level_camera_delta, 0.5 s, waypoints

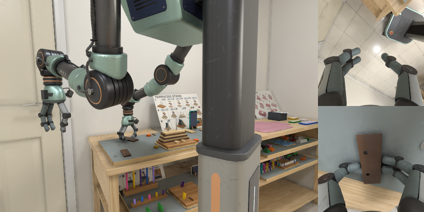R -185 307 1082, 0 100 0, -60 0 -80, 46, tips 0 -32 130, 12 31 131, -12 31 131. L -369 136 652, 0 100 0, 92 0 -39, 48, tips 0 33 146, 12 -32 146, -12 -32 146. Base. Camera 326, 0 10 99, 100 2 0

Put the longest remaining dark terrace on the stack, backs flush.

R500500500500500500477t500519492i500484495m500483494 L500500500500500500501t500500499i500500500m500500500 B500500500
